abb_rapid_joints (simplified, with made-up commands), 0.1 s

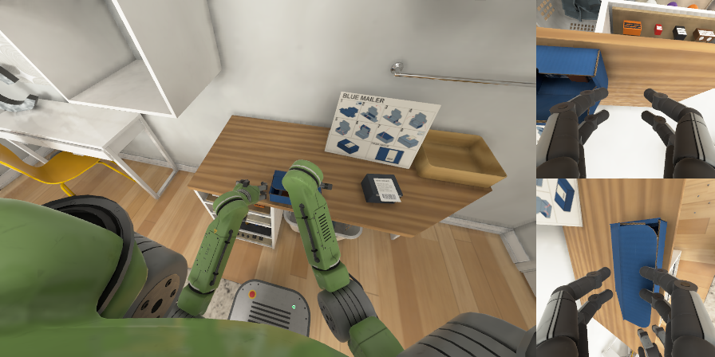R joints -36 -22 66 85 22 -123 -112, 499 -38 175, 57 0 -82, -82 -1 -57, 40, tips 19 -28 146, 18 28 147, -18 28 146, -18 -28 146. L joints -8 -40 39 120 18 -85 -54, 471 140 122, 74 3 -68, -5 100 -1, 49, tips 19 33 147, 18 -32 147, -18 -32 147, -18 32 147. Torso joints 700. Base. Camera 101 -32 722, 57 17 -80, 24 -97 -3
T_ROB_R: MoveAbsJ [-35.6,-22.1,65.8,85.3,22.0,-123.4,-111.7], v10, fine, tool0;
T_ROB_R: g_MoveTo 39.8;
T_ROB_R: Set_thumb [18.5,-28.1,146.3];
T_ROB_R: Set_index [18.4,27.8,146.6];
T_ROB_R: Set_middle [-18.4,28.2,146.2];
T_ROB_R: Set_ring [-18.4,-27.7,146.4];
T_ROB_L: MoveAbsJ [-8.3,-40.4,39.0,119.8,17.5,-84.8,-53.7], v10, fine, tool0;
T_ROB_L: g_MoveTo 49.2;
T_ROB_L: Set_thumb [18.6,32.8,147.0];
T_ROB_L: Set_index [18.4,-32.4,146.9];
T_ROB_L: Set_middle [-18.4,-32.4,146.8];
T_ROB_L: Set_ring [-18.4,32.4,146.9];
Set_torso [700.3];
Set_base [0.0,0.0,0.0];

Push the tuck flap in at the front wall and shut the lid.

T_ROB_R: MoveAbsJ [-35.6,-21.9,65.7,85.1,22.0,-123.3,-111.8], v10, fine, tool0;
T_ROB_R: g_MoveTo 40.4;
T_ROB_R: Set_thumb [18.6,-28.1,146.3];
T_ROB_R: Set_index [18.4,28.4,146.7];
T_ROB_R: Set_middle [-18.4,28.4,146.2];
T_ROB_R: Set_ring [-18.4,-27.8,146.3];
T_ROB_L: MoveAbsJ [-3.0,-28.0,53.7,100.8,38.2,-116.4,-46.7], v800, fine, tool0;
T_ROB_L: g_MoveTo 50.0;
T_ROB_L: Set_thumb [18.6,32.5,146.9];
T_ROB_L: Set_index [18.4,-33.0,146.9];
T_ROB_L: Set_middle [-18.4,-33.1,146.9];
T_ROB_L: Set_ring [-18.4,32.9,146.9];
Set_base [0.1,0.0,0.0];
